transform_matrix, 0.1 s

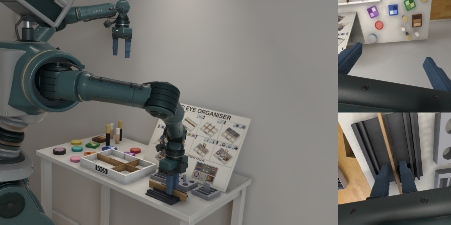R 443 -280 31, 0 0 -100, 95 31 0, 19. L 511 283 452, 0 0 -100, 0 100 0, 110. Base. Camera -296 -1292 604, 56 80 -23, 83 -56 7
right matrix: -0.310 0.951 -0.001 0.443 0.951 0.310 0.002 -0.280 0.002 0.000 -1.000 0.031; gripper: 0.019
left matrix: -1.000 -0.001 0.001 0.511 -0.001 1.000 0.000 0.283 -0.001 0.000 -1.000 0.452; gripper: 0.110
base: 0.000 0.000 0.000

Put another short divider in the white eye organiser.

right matrix: -0.310 0.951 0.004 0.443 0.951 0.310 -0.005 -0.280 -0.006 0.002 -1.000 0.031; gripper: 0.000
